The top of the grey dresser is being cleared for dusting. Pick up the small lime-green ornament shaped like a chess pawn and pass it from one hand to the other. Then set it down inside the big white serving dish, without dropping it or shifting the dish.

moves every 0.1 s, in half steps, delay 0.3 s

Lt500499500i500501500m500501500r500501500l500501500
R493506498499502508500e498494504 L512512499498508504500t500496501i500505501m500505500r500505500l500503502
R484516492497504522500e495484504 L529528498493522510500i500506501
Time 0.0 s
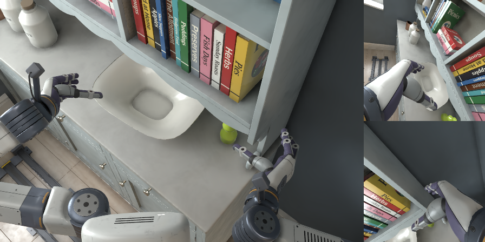C559 R537692345471531591596503529096t515488623i521606624m504606625r487607622l472604602e598708270 L430691386570552548567472432096t515512623i521394624m504394625r487393622l472396602e351709324

R470530490494506542500e494474505 L552552499488540517500t500494501i500505501m500505500r500505500
R458544491490506560500e492470503 L573572498482556523500t500495501m500501500r500504500l500503502
R450560503485504574500e492496516 L588586494480568527500t500489502i500505501m500502500
R448570517482502583500 L597596493476574528500t500497501i500502500
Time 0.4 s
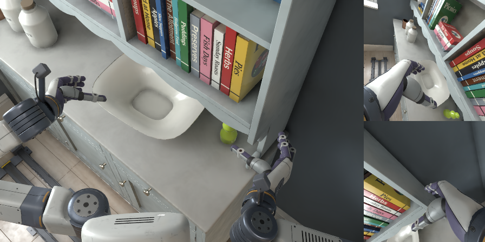C559 R534695343469528591595518527096t515488623i521606624m504606625r487607622l472604602e597706271 L436697385573558536559473424093t515508624i521401625m504399625r488398622l472398604e352710328

R456580525479504586500 L600600490478576527500t500493501i500504500m500503500
R466584525479508586500 L603602488481576524500t500502500i500499500m500501500
R474588522476512585500 L602602479488576524500t500504499i500497500m500501500
R474588519473514585500 L600602470495576524500
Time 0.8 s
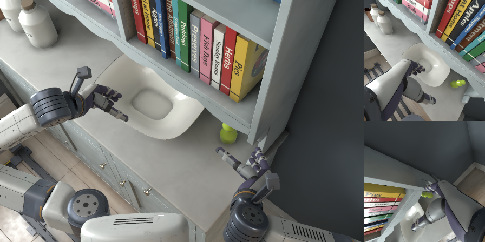C559 R523708345458519589572567519096t515488623i521606624m504606625r487607622l472604602e595712276 L454716382567574490523468408083t515500626i521404626m504401625r488401622l472401605e356712345

R476588518471516582500 L597602463504576519500
R475586516470516580500 L595602457510574513500
R475582514470518577500 L588598451512568506500
R476576508468520574500 L582594449513562500500
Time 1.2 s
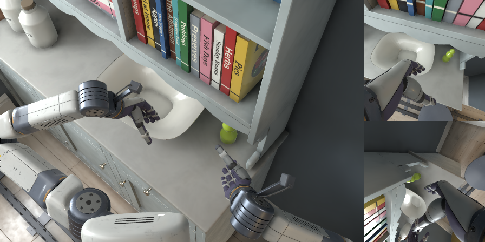C559 R518725350459511590524597499096t515488623i521606624m504606625r487607622l472604602e594734279 L473736376540581458479463409088t515504625i521401626m504402625r488401622l472401605e370717368

R479564506471516562500 L566578458510550497500
R484548505476512548500 L549562468508536494500e540532527
R488530504484508529500 L528540481504522495500
L511518492
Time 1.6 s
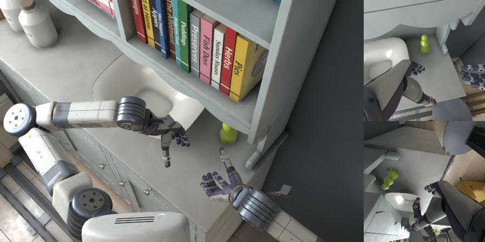C559 R513740352465512593473594478096t515488623i521606624m504606625r487607622l472604602e589755275 L489755366517586451442469425088t515504625i521401626m504402625r488401622l472401605e385728382

hold
R500500500500500500500
hold
L500498500
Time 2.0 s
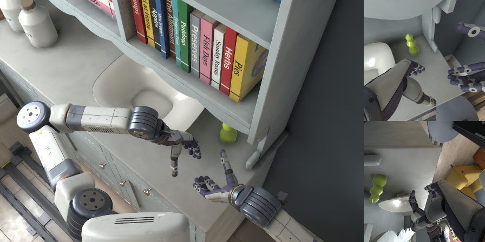C559 R512744352467514593460588473096t515488623i521606624m504606625r487607622l472604602e587759274 L492761364514586451434471430088t515504625i521401626m504402625r488401622l472401605e388730384

R500494500e502492496 L500492500e500492500
R500484500e502480496 L500482500e500482500
R500470500e500470497 L500472500e500470500
R500460500e500462500 L500462500e500460500
R500450500e501452502 L500450500e501454502
